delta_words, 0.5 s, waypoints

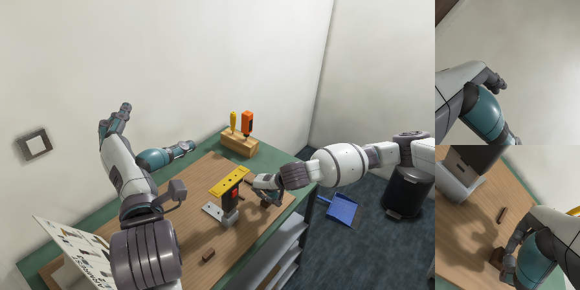R 170 920 850, 17 97 20, -74 -1 67, 0, tips 24 44 133, 28 69 136, 9 55 91. L -127 332 488, 32 11 94, 87 35 -34, 119, tips 21 13 152, 30 -130 154, 6 -130 154. Camera 968, -2 61 80, 100 3 0

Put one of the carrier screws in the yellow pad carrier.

R up 6 open 1t500506497i501493497m500500492 L right 0
